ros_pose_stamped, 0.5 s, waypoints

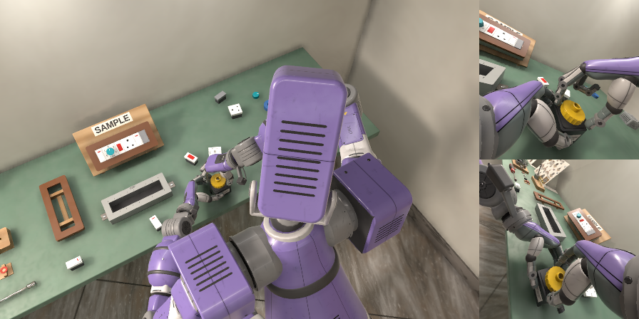R 436 1 70, 0 -1 -100, 71 70 -1, 55, tips 15 12 125, 23 81 126, 6 81 126, -10 41 64. L 439 16 35, 3 -89 -45, -100 -3 0, 56, tips 15 -10 124, 21 -81 125, 4 -81 125, -12 -81 122. Base. Camera -155 229 1210, 47 -24 -85, -49 -87 -2
right_pose: {position: {x: 0.4364, y: 0.0008, z: 0.0696}, orientation: {x: 0.385, y: 0.923, z: -0.006, w: 0.002}}
right_gripper: {position: 0.0549}
right_thumb: {thumb_x: 0.0152, thumb_y: 0.0115, thumb_z: 0.1247}
right_index: {index_x: 0.0235, index_y: 0.0815, index_z: 0.1259}
right_middle: {middle_x: 0.0064, middle_y: 0.0813, middle_z: 0.1257}
right_ring: {ring_x: -0.0102, ring_y: 0.0408, ring_z: 0.0638}
left_pose: {position: {x: 0.4389, y: 0.0159, z: 0.0347}, orientation: {x: 0.611, y: -0.595, z: 0.375, w: 0.364}}
left_gripper: {position: 0.0562}
left_thumb: {thumb_x: 0.0149, thumb_y: -0.0095, thumb_z: 0.1244}
left_index: {index_x: 0.0208, index_y: -0.0805, index_z: 0.1255}
left_middle: {middle_x: 0.0037, middle_y: -0.0810, middle_z: 0.1253}
left_ring: {ring_x: -0.0122, ring_y: -0.0811, ring_z: 0.1217}
base: {forward: 0.0000, left: 0.0000, turn_left: 0.000}

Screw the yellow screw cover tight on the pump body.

right_pose: {position: {x: 0.4382, y: 0.0012, z: 0.0709}, orientation: {x: 0.096, y: 0.995, z: 0.001, w: 0.000}}
right_gripper: {position: 0.0547}
right_thumb: {thumb_x: 0.0152, thumb_y: 0.0125, thumb_z: 0.1247}
right_index: {index_x: 0.0234, index_y: 0.0812, index_z: 0.1259}
right_ring: {ring_x: -0.0102, ring_y: 0.0406, ring_z: 0.0652}
left_pose: {position: {x: 0.4392, y: 0.0161, z: 0.0347}, orientation: {x: 0.611, y: -0.594, z: 0.375, w: 0.365}}
left_gripper: {position: 0.0423}
left_thumb: {thumb_x: 0.0160, thumb_y: -0.0406, thumb_z: 0.1183}
left_index: {index_x: 0.0207, index_y: -0.0635, index_z: 0.1229}
left_middle: {middle_x: 0.0030, middle_y: -0.0715, middle_z: 0.1234}
left_ring: {ring_x: -0.0124, ring_y: -0.0766, ring_z: 0.1214}
base: {forward: 0.0001, left: -0.0002, turn_left: 0.000}
